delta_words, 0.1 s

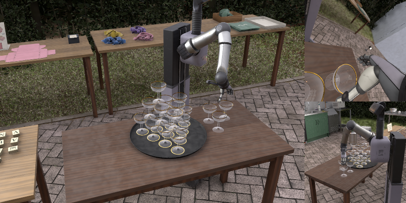R 436 899 1674, 0 100 0, 63 0 78, 81, tips 13 -21 97, 17 100 97, 3 100 99, -11 101 96. Base. Camera 1055, -1 48 88, 100 3 0

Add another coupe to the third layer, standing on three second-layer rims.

R right 10 down 6 away 5 ccw 2t500500500i500500500m500500500r500500500 B500500500
